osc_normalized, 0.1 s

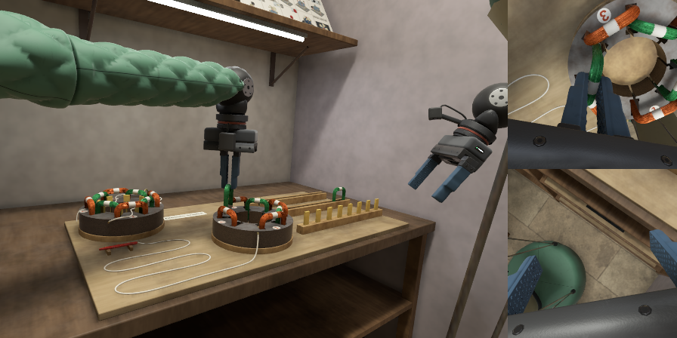R 414 -192 995, 27 47 -84, 86 -51 0, 110. L 633 162 973, 0 0 -100, -55 -83 0, 11. Base. Camera -12 406 1115, 89 -42 -15, -42 -91 6

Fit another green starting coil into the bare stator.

[0.000, 0.000, 0.000, 0.000, 0.000, 0.000, -1.00, 0.000, -0.002, -0.015, 0.000, 0.000, 0.000, 1.00, 0.000, 0.000, 0.000]
